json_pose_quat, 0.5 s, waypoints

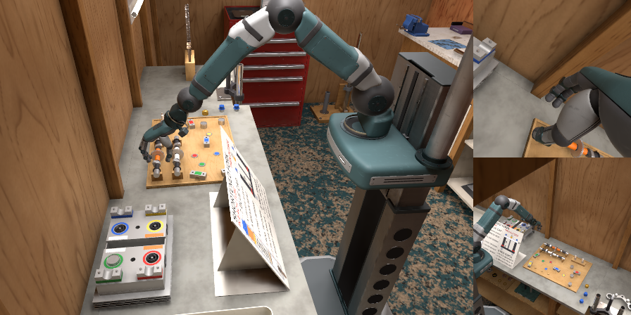R 691 -77 176, 0 0 -100, 99 -15 0, 46, tips 15 17 124, 24 77 125, 6 78 125. Base. Camera 533 873 846, -8 -81 -58, -100 9 2
{"arm": {"position": [0.691, -0.077, 0.176], "rotation": [0.001, -0.758, -0.652, -0.002], "gripper": 0.046, "thumb": [0.015, 0.017, 0.124], "index": [0.024, 0.077, 0.125], "middle": [0.006, 0.078, 0.125]}, "base": [0.000, 0.000, 0.000]}

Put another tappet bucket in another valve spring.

{"arm": {"position": [0.666, -0.259, 0.144], "rotation": [-0.002, -0.841, -0.541, 0.001], "thumb": [0.016, 0.016, 0.124]}}
